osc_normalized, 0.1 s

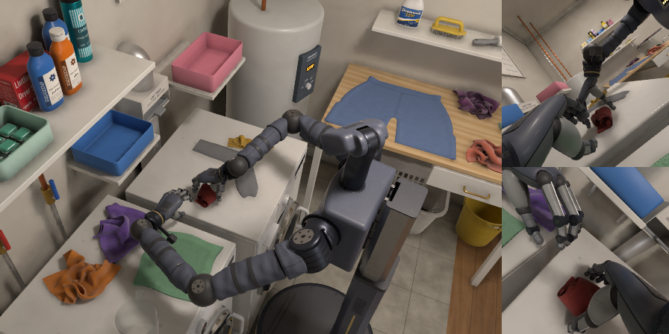R 562 25 884, 6 1 -100, 99 14 6, 88, tips 15 -5 125, 22 99 125, 4 99 125, -13 99 121, -27 96 106. L 573 147 924, -2 -67 -75, 2 75 -67, 41, tips 15 -19 124, 21 -75 126, 4 -75 126, -13 -75 122, -28 -78 110. Base. Camera -112 989 2224, 32 -63 -71, -86 -51 6

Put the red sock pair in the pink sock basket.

[0.001, -0.001, -0.032, -0.004, 0.006, 0.000, -0.81, 0.000, 0.013, 0.000, -0.003, -0.012, 0.000, 0.000, -0.014, 0.000, 0.000, -0.016, 0.000, 0.000, -0.010, 0.005, 0.000, 0.000, 0.000, 0.000, 0.000, 0.000, 0.14, 0.000, 0.000, 0.000, 0.000, 0.000, 0.000, 0.000, 0.000, 0.000, 0.000, 0.000, 0.000, 0.000, 0.000, 0.000, 0.000, 0.000, 0.000]
